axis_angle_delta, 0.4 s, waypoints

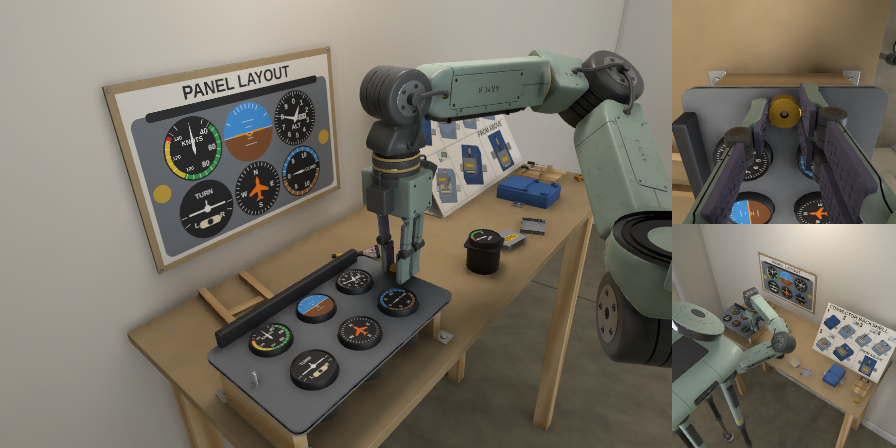R 539 80 100, 0 0 -100, -100 1 0, 24. Base. Camera 198 537 459, 64 -63 -45, -72 -68 -7

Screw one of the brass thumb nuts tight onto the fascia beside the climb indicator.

position: 0.1 0.0 -0.1; rotation: -0.01 0.01 1.00 1.3; gripper: 3.9
base: 0.0 0.0 0.0
